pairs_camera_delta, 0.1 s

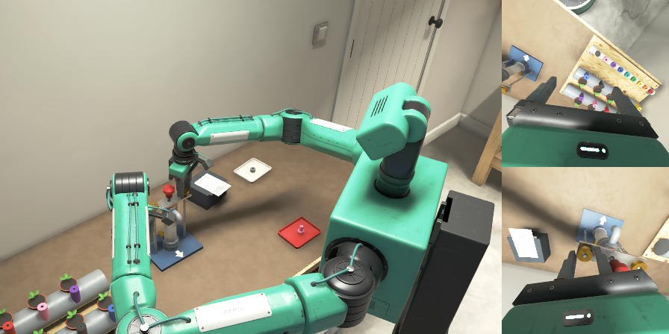R -212 71 1708, -7 78 62, -37 56 -75, 37. L -283 211 1324, -7 79 61, -41 54 -74, 110. Base. Camera 1346, 7 -79 -61

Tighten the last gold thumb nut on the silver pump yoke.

R: position x=+0 y=+0 z=+0 rotation rx=+1.7 ry=-22.0 rz=-17.5 | L: position x=+0 y=+0 z=+0 rotation rx=+0.0 ry=+0.0 rz=+0.1 | base forward=+0 left=+0 turn_left=+0.0
